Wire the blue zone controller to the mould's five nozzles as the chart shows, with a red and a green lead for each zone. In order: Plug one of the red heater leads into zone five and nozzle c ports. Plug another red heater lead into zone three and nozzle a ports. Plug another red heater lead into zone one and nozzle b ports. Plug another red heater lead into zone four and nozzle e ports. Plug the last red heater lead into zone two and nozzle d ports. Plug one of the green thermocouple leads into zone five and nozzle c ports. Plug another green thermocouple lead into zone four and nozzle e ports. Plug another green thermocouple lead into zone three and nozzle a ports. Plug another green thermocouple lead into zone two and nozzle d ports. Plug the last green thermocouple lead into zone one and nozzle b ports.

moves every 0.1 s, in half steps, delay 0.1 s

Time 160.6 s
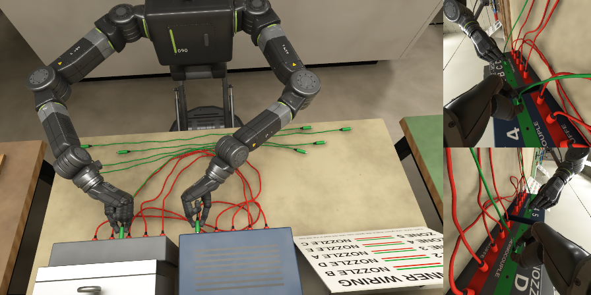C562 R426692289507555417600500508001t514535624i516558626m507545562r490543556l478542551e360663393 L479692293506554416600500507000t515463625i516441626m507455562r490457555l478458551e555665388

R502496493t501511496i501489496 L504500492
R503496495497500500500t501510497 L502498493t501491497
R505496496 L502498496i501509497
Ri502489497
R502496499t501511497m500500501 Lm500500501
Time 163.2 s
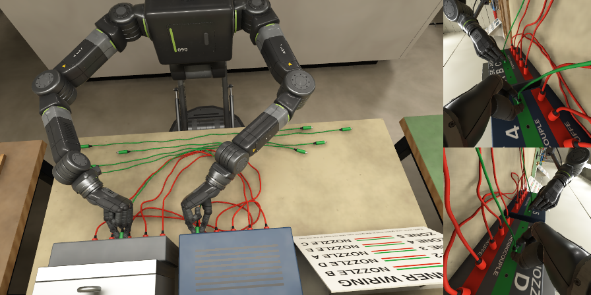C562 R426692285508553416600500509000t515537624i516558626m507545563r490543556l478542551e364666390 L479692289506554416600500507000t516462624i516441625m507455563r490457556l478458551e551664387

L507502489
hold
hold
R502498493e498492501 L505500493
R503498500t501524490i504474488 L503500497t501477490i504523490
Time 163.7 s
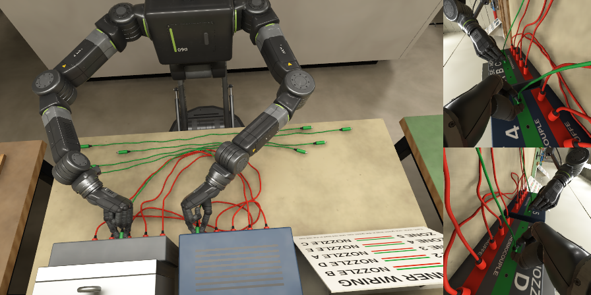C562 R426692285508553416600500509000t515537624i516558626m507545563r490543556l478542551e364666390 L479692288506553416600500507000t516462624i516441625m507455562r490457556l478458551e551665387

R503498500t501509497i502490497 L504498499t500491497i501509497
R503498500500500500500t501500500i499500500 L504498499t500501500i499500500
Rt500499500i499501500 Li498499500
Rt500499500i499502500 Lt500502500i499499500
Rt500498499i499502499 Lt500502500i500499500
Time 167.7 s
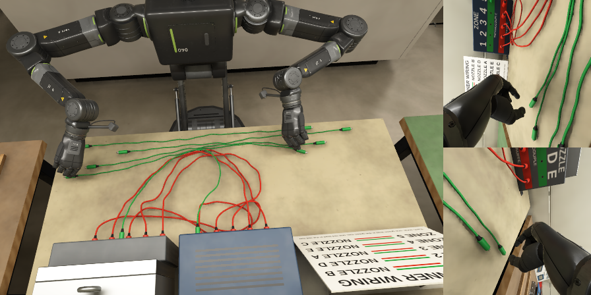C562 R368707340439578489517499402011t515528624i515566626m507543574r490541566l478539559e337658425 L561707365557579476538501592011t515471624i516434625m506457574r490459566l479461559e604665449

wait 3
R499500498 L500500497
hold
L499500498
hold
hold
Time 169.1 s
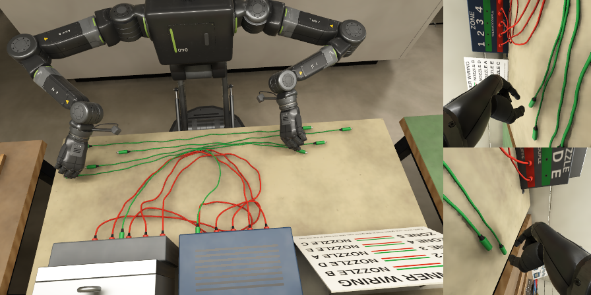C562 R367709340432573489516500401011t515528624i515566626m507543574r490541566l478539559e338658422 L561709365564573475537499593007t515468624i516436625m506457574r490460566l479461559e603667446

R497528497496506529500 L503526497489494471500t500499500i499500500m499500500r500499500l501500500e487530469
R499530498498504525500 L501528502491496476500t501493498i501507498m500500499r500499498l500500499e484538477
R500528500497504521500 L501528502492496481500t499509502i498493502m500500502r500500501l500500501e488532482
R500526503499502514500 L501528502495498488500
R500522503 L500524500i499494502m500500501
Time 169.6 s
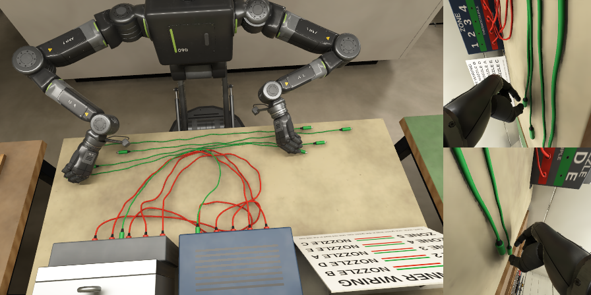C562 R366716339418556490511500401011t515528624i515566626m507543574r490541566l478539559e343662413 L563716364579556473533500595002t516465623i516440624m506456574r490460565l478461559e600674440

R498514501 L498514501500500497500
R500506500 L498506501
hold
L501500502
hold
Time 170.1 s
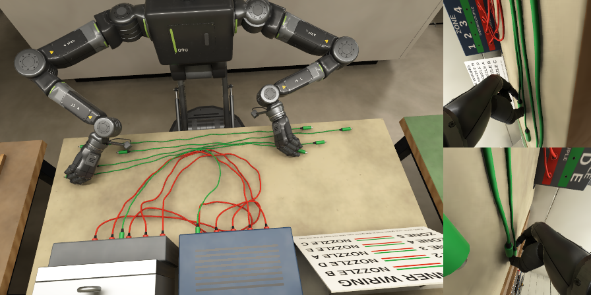C562 R366718339417555491511500401011t515528624i515565626m507543574r490541566l478539559e344663412 L562718364580554473533499594009t515470624i515436625m506456574r490460566l478461559e599677439

hold
R501502502t500504501i500494500 L500502500t500495500i500504500
Rt500504500 L500504500
Rt501505500i501493500 Lt500495500i500505500
Rt500506500i501491499 Lt500495500i501506500
Rt500505500i501491499 Li501507500
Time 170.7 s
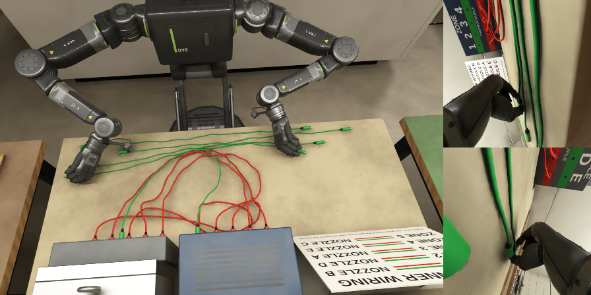C562 R366718339417555490512500401006t515532624i515563627m507543574r490541566l478539559e344663412 L562718364580554472533500594003t515466624i515438626m506456574r490460566l478461559e599677439

Rt500505500i501490499 Lt500496500i501508499
Rt501504499i502491498 L504506502t501495498i502509497
Rt502514495i503482493m500501498r500500498l501501498 Lt502485494i503518493m500500497r500500498l501500498
Rt503523490i505474488m500500497r500500497 Lt503477490i505526488r500500497
Rt503526489i505472487m500500497l501501497 Lt503476489i505527487m500500497l501500497
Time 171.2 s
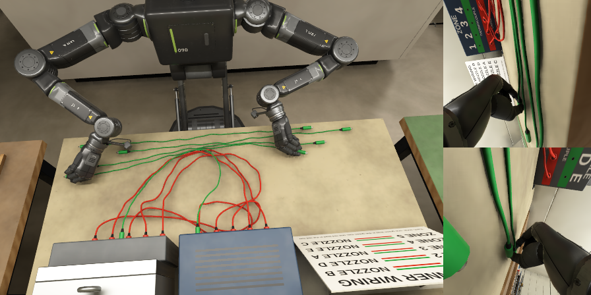C562 R366718339417555490512500401000t515536624i516558627m507544573r490541565l479539558e344663412 L562718364579554472533500594000t515463624i515440626m506456573r490460565l479461558e599677439

Ri506471486m500500497r500500497 Lt503477490i506528487m500500497r500500497
Rm500500497r500500497l500500498 Lm500500497r500500497l500500498
Rm500500497l500500498 Li505528488m500500497l500500498
Rm500500497r500500497l500500498 Lm500500497r500500497l500499498
R500498503 L501500504
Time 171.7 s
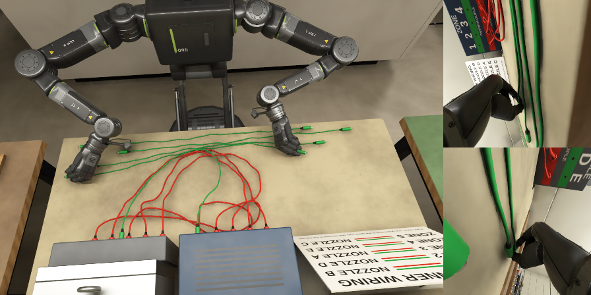C562 R366718339417555490512500401000t515537624i516558626m507544568r490541561l479540555e344663412 L562718364580554472533500594000t515462624i516441626m506456568r490460561l479460555e599677439

R501490502i506472487m500500497r500501497l500501498 L500494503i505528487m500500497r500499497l500499498
R506478498500494497500 L495480494503504503500
R511464491501486494500t503520492i504477490m500500497r500501498l500501498 L488466482502510506500t502479491i504526488m500500497l500499498
R513456484503478487500t502512496i503485495m500501498r500501498l500501498 L478456461505518509500t501486495i502519493m500500497r499499498l500499498
R518452475504470483500m500501498 L470452445506524511500t501490497i501514495m500499498
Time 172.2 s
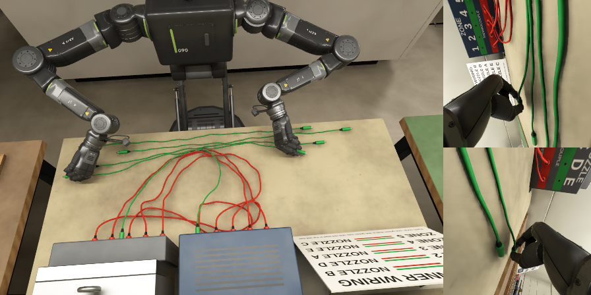C562 R368714338419557486518500402000t515536624i517558626m507544564r490542557l478541552e342662414 L561714361577557470537499593000t515463624i517441626m506456564r490459557l478459552e600675439

R520452465506464479500t502513496r499501499 L460452429507528515500t502489497r499499499
R525456458508458478500t503516495i502481493 L452454420507532515500t503485495i503517494r500498499
R529460453509454480500t503519493i502479491 L442458418507536515500t503481493i503519492e484484456
R531462453507454484500t504522491i503477490 L435462424507536512500t503479492i504521491r500499500e478484448
R534464456505454488500t504525490i504475489 L424466433505536509500t503476490i504523490
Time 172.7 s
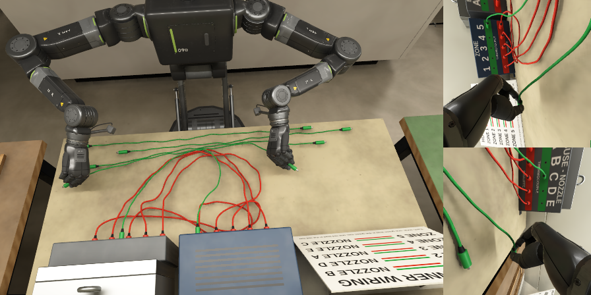C562 R375704327439571465551501414001t515535625i516557626m507545563r490542556l478542551e338657421 L548703342559567455561499579001t515464624i516442626m506455563r490457556l478458551e597671430

R537466457504454492500t504527489i505473488 L416470440504534507500t504474489i505525489
R538466455503454495500 L411472446501536504500
R538468455500454497500 L408472449498536501500
R540470457497454500500 L408472452497534500500t506475489
R540472457494454502500 L408474452496534498500
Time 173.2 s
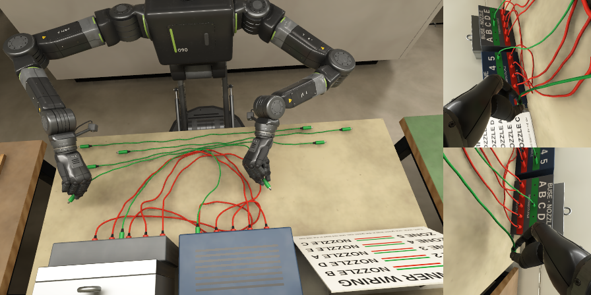C562 R385696314461575447581500441000t515536624i517557626m507545563r489542556l478542551e340654418 L525696326541570441582500557000t514463624i516442626m506455563r490457556l478458551e588670415

R538476455490456503500 L409476450493536498500e451488444
R537480454485456504500e520496468 L411478449490536498500e449488448
R536486452481454505500 L416480442486534496500e448492452
R533490449478454505500 L423488439483534496500e449496457
R529502450478458505500 L438498435482532497500e451498463
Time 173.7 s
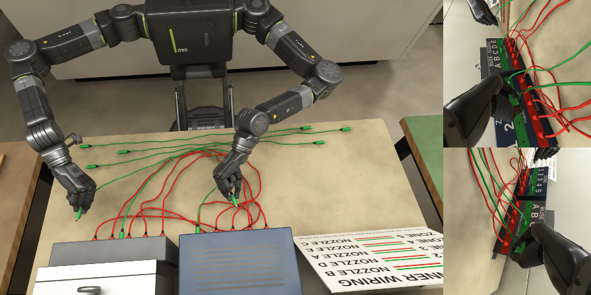C562 R395691301484567427597499477000t515536624i517557626m507545563r489542556l478542551e344653410 L501691311523564427596499529000t515463624i516442626m506455563r490457556l478458551e575668401

R524506451478462502500 L454506435485530497500
R518504459481468503500t504525490i504474488 L471506443487524500500
R512506467487474500500t503517494i503482493r500501499 L484508456490518500500
R508502478493484501500t502513496i501486495 L497506471494512499500t504477491i505524489
R505502488496492501500i501486495 L503502485t503485495i503517494m500500499
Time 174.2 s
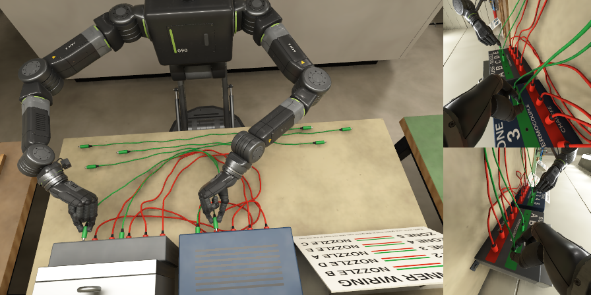C562 R400692289505555417600499505000t516536625i518558627m507545563r490543556l478542551e352663401 L490692295507555417600500508000t515463624i516442626m506455563r490457556l478458551e565667393

R503498495 L503498495t503489497i502513496
L501498502498502501500i502512496
Lt502488496
hold
hold
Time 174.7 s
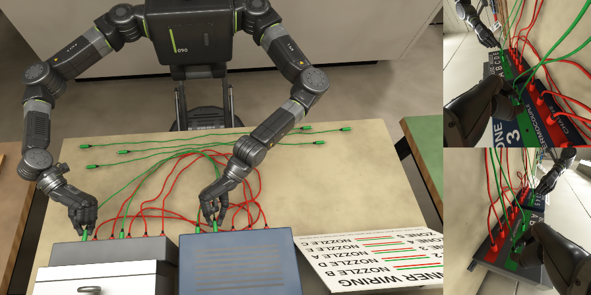C562 R401692288507554416600499507001t516535625i516557626m507545563r490543556l478542551e354664399 L490693294505554416600500506001t516464625i516442626m506455562r490457556l478458551e563667392

hold
hold
R501496504 L504498505
hold
R503496503
R503496503
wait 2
R503496500500494500500 L503496500497504500500t500488496m500500501
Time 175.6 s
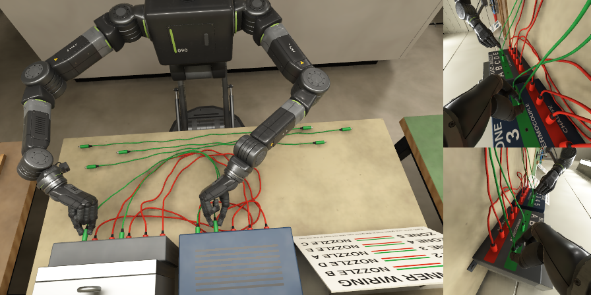C562 R401692288507554416600499507001t516535625i516557626m507545563r490543556l478542551e354664399 L491693294505555416600500506001t516464624i516442626m506455562r490457556l478458551e564667393

R503496497498490501500t501512496i502488496 L504496499496508501500t500489496i502511496
R503496495498490501500i502489496 L506496495496508501500i502510497
R504496492498492501500t501511496 L506496492497506500500t500490497
R502498493 L503496495i501509497
R500498497t500510497 L503498497t501491498
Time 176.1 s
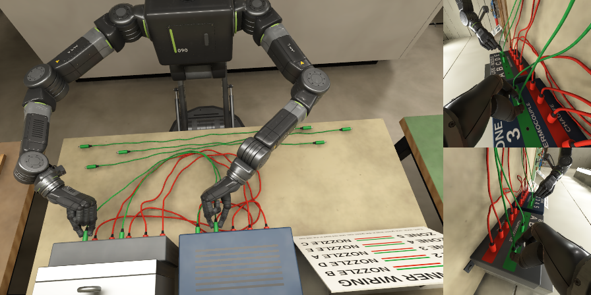C562 R401692286512554416599500514001t516535625i516558626m507545563r490543556l478542551e356665397 L491692293501553415600500501001t516464624i516441626m506455563r490457556l478458551e564667393

R502496499
Ri501489497 L502498499t501489496i502511496
Rt500511497 Lt501487496i502513496
Rt500513496i502487496 Lt501486495i503514495
Rt500514496i503485495 Lt501485494i503516494
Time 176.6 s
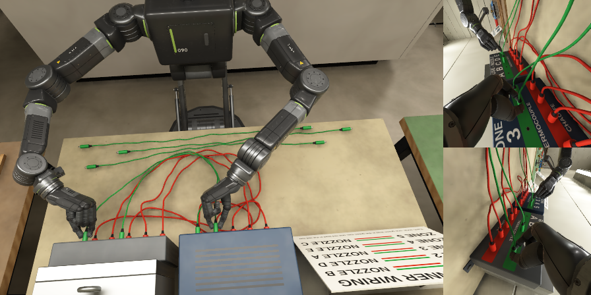C562 R401692286512554417599500515001t516535624i516558627m507545563r490543556l478542551e357665396 L491692292500552415600500500001t516464624i516441626m507455563r490457556l478458551e563667392

Rt500515495i503483494 Lt501483494i503518493
Rt500516494i503481493
Rt500518493i503479491 Li502518493
hold
Rt500521492i504477490 Lt502479492i503521491
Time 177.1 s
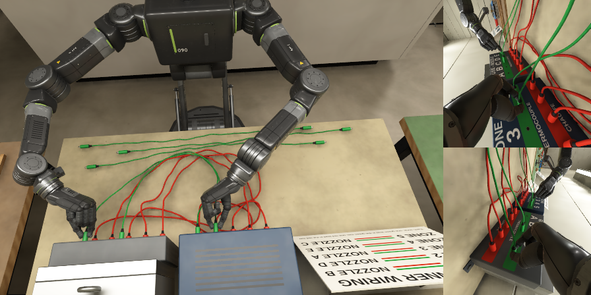C562 R401692286512554417599500514000t516536624i516558626m507545563r490543556l478542551e357665396 L491692292501552415600500500000t516464624i517442626m507455563r490457556l478458551e563667392

R502498499t502529487i506471486 L503498500t503472488i504528487
R500498497t502530486i506470485 L503498497t503475489i502526488
R501498494 L502498496t503479491i498523489
R501498492i506469485 L502498490t505476490i503526488
R501498489 L505498488t505473488i505528487
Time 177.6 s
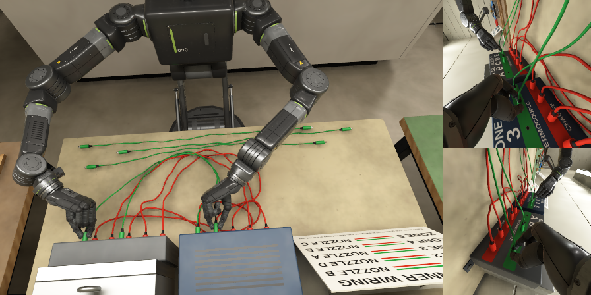C562 R401692285512554417599500515000t516537624i516557626m507545563r490543556l478542551e358665395 L491692292500553415600500500000t515463624i516442626m506455563r490457556l478458551e563667392

R501498486 L504500486498500501500t504471487i505529486
R502498483 L504500483
R500498482 L507500481
R500500482t501528488i507468484 L507500481
R502500483 L507500484
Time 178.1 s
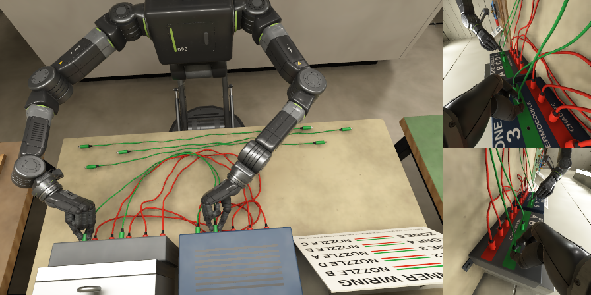C562 R401692284512554417599500515000t517537624i516558626m507545563r490543556l478542551e360666393 L491692290500552415600500500000t517463624i516442626m506455563r490457556l478458551e561668392

hold
hold
hold
R502498493 L504500492
R503498500t500522491i505475489 L503498497t501478491i504523490
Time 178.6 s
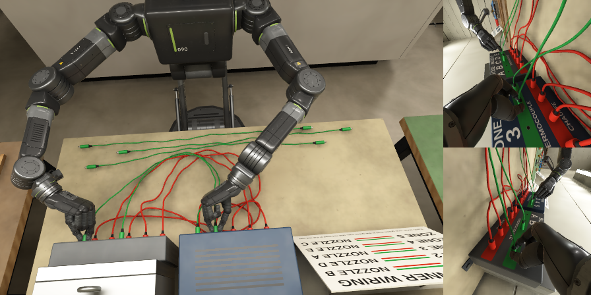C562 R401692284513554417599500515000t517537624i516558626m507545563r490543556l478542551e361666393 L491692290500552415600500500000t517463624i516442626m506455563r490457556l478458551e560668391

R503498500t500508497i502491497 L503498497t500492498i501508498
Rt501500500i500501500 Lt500501500i500499500
Rt500499500i500502500 Li500499500
Rt500499500i499502500 Lt500502500i500498500
Rt499498500i499502500 Lt500502500i500499500
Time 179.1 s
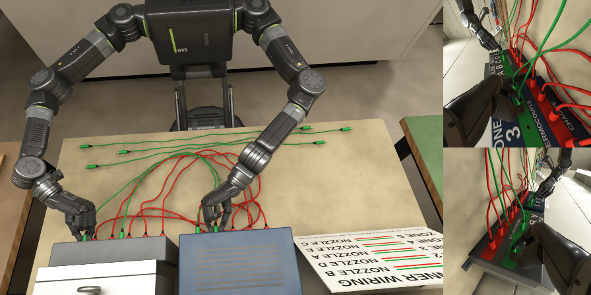C562 R401692283512554417599500514003t517535625i516560627m507545563r490543556l478542551e360666394 L491692289500552415600500500003t517465624i516439626m507455563r490457556l478458551e561668391

Rt499495499i499506499m500500502r500499501l500499501 Lt500506500i500495500m500500502r500501501l500501501
Rt499493499r500499502 Lt499505500i499495499m500499504r500501502
Rt499495500i500504499m500499507r500498506l501498505 Li499497499m500500505r500502506l500501504
Rt499498501i500501500m500499504r500499504l501499504 Lt498502500m500502507r500501504l501501503
Rm499499507r500497505l500500504 L501498504r500503504l501501506
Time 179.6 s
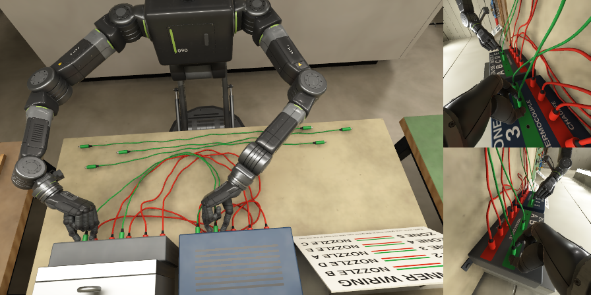C562 R401692283512554417599500514012t516528624i515566625m507544567r490541559l478540554e359666394 L492692289500552415600500500011t516470624i515435625m507455567r490459560l478460553e561668392

R502494509500502500500t499501500i500499500m499500505r500498504l500499504 L500494510500498500500r500502503
R501486517m499500505l501499504 L501486517m500500502r500501503l500501504
R500478531500506500500m500500502e469482526 L503476532501494502500m500500502l500500502
R498472541499512498500m500500502r500501501 L510474546500488503500m500500502r500499502e534480516
R495472551497520497500r500501501 L523472562500480503500e546490527
